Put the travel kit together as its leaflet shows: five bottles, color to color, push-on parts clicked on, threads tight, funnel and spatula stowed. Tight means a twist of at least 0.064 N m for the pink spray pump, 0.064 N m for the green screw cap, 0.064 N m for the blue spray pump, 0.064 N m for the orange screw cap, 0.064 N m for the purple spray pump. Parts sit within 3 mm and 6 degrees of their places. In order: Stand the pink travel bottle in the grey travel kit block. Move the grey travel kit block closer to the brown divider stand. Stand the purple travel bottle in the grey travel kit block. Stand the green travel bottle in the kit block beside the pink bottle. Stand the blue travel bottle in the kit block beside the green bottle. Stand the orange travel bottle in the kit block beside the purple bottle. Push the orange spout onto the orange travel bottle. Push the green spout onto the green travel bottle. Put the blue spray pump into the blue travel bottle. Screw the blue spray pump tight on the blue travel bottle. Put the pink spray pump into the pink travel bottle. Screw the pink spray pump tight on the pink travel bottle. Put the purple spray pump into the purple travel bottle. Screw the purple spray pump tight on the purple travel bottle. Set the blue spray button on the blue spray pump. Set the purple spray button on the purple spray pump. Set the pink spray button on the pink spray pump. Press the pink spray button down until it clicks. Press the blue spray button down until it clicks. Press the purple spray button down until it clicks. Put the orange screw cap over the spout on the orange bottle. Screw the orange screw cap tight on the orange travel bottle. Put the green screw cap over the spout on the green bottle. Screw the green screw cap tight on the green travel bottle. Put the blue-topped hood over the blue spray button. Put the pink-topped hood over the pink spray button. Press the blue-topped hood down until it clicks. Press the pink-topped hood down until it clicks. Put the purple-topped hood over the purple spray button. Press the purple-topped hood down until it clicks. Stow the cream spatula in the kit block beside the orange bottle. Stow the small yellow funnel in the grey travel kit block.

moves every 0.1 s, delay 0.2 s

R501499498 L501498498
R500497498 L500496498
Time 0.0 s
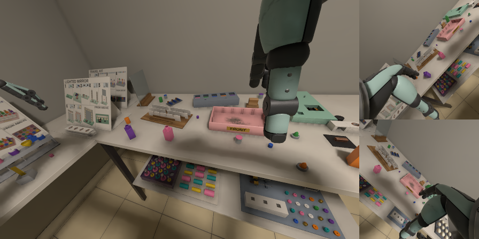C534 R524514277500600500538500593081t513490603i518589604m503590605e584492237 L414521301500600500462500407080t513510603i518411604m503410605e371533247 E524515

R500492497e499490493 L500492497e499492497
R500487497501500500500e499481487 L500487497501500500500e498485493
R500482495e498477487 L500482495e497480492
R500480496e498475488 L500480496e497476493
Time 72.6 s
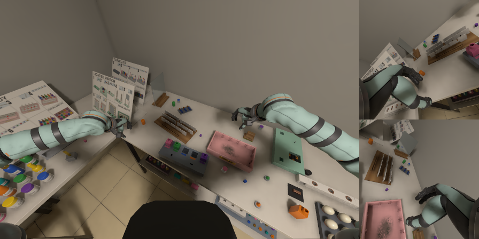C547 R572603342500600500483500599043t512511605i521567606m505567606e629573267 L437621342500600501483501402042t512488604i520433605m506433605e379562270 E500545

B508521500
B513531499
B517539499
B520547500
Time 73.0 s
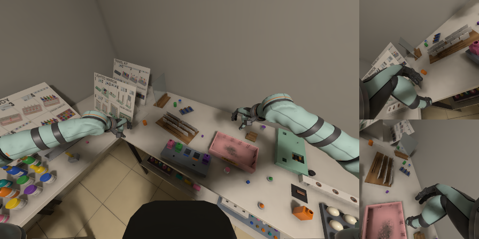C547 R571604342499600500483500599043t512511605i521567606m505567606e627574268 L436620343500600501483501402042t512488604i520433605m506433605e377562270 E500545

B522553500
B524557499
B524559499
B524558499
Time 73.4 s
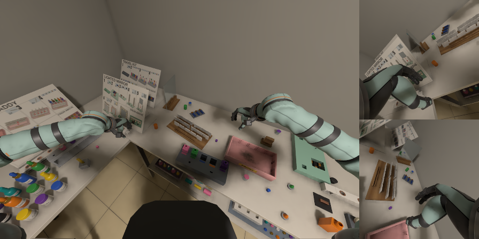C547 R572603342500600500483500599043t512511605i521567606m505567606e632573266 L437621342500600501483501402042t512488604i520433605m506433605e382562268 E500545

B524556499
B522553500
B519547500
B516539499
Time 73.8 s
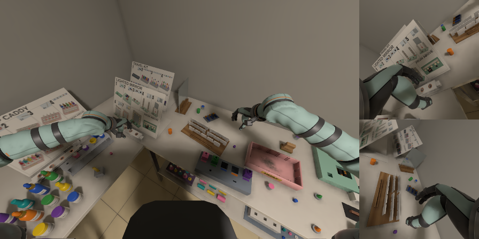C547 R573603341500600500483500599043t512511605i521567606m505567606e630573267 L438621342501600501483501402042t512488604i520433605m506433605e379562269 E500545

B513530499
B509520500
B504509500
hold
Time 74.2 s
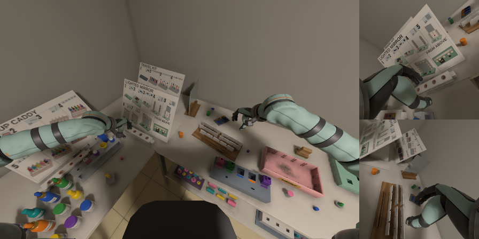C547 R573603341500600500483500599043t512511605i521567606m505567606e632573266 L439621342501600501483501402042t512488604i520433605m506433605e382562269 E500545

hold
hold
hold
hold
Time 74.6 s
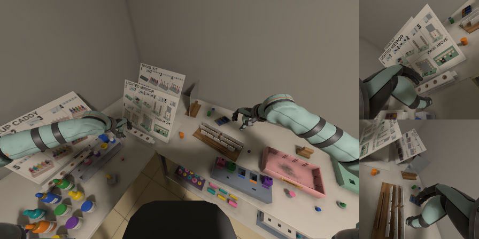C547 R572603341499600500483500599043t512511605i521567606m505567606e628573267 L437620342500600501483501402042t512488604i520433605m506433605e378562270 E500545

L489502503500501500500t500504500i500496500m500496500
L480504505500502500500
L470506508500503500500t500503500
L462508510500504500500
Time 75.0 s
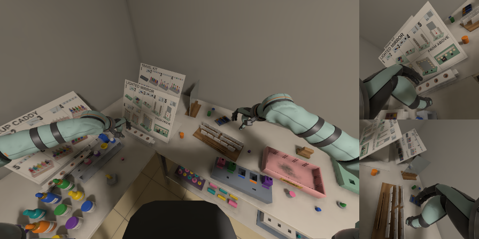C547 R572603342500600500483500599043t512511605i521567606m505567606e629573267 L435622343500600500482501402046t512490604i520431605m506432605e379562269 E500545

L455509512500504500500
L452511514500504500500
L451511515500505500500
L451511515500505501500
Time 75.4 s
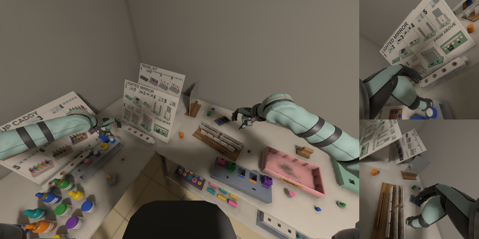C547 R572603342499600500483500599043t512511605i521567606m505567606e629573267 L417626348501600500476500403049t512492604i520429605m506430605e376559265 E500545

L452511514501505501500
L454511513501505501500
L460513511500504501500
L470516508500503501500
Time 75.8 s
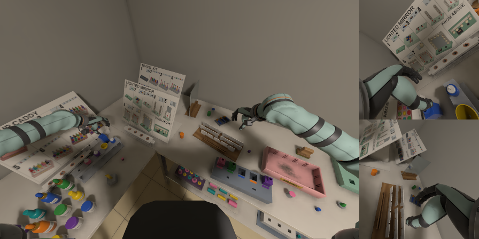C547 R572603342500600500483500599043t512511605i521567606m505567606e629573267 L395632355501600500469500405049t512492604i520429605m506430605e377560266 E500545

L484517504
L495515501
L500508499
hold
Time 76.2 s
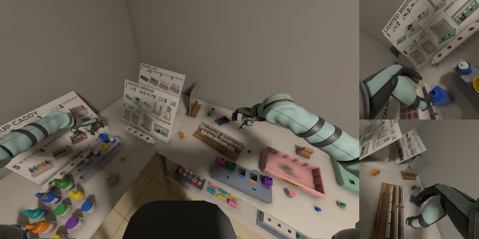C547 R572603342500600500483500599043t512511605i521567606m505567606e629573267 L384640359501600500465500406049t512492604i520429605m506430605e381570270 E500545

hold
hold
hold
L503506496500505500500
L505514493500509500500
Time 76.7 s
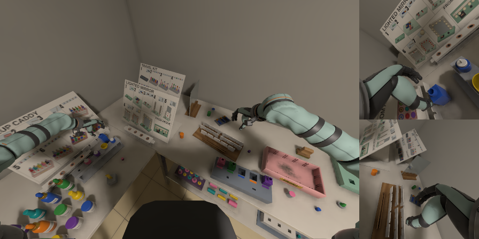C547 R572603342500600500483500599043t512511605i521567606m505567606e629573267 L384641359500600500465500406049t512492604i520429605m506430605e381571270 E500545

L503517494500506500500
L501520496500502500500
L501518498
L501515499
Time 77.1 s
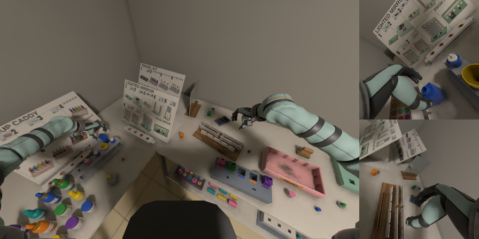C547 R572603342500600500483500599043t512511605i521567606m505567606e629573267 L385648357500600500457500410049t512492604i520429605m506430605e384577270 E500545

L500508499
hold
hold
L501498499t500496500i500502500m500502500
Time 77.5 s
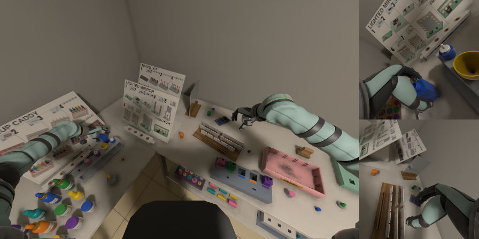C547 R572603342500600500483500599043t512511605i521567606m505567606e629573267 L385654357500600500457500410049t512492604i520429605m506430605e386580271 E500545

Lt500494500i500505500m500505500
hold
Lt500495500i500505500m500505500
Lt500496500i500505500m500504500
L500498499t500496500i500505500m500504500
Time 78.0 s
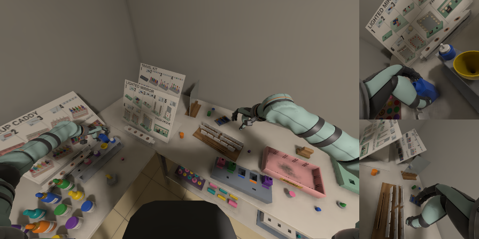C547 R572603342500600500483500599043t512511605i521567606m505567606e629573267 L385654357500600500457500410040t512487604i520434605m506434605e386580271 E500545

Lt500496500i500505500m500504500
Lt500496500i500505500m500504500
Lt500496500i500505500m500504500
Lt500501500i500501500m500504500
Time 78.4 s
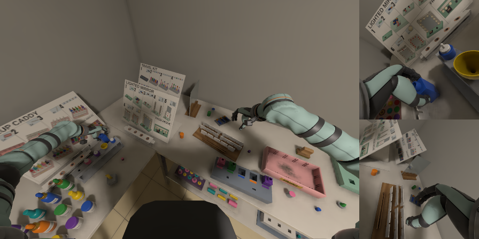C547 R572603342500600500483500599043t512511605i521567606m505567606e629573267 L385654357500600500457500410031t513482604i520439606m506439605e386580271 E500545

Lt500496499i500502499m500501500
Lt501490498i500504499m500502499
Lt501485496i499507498m499504498
Lt501486497
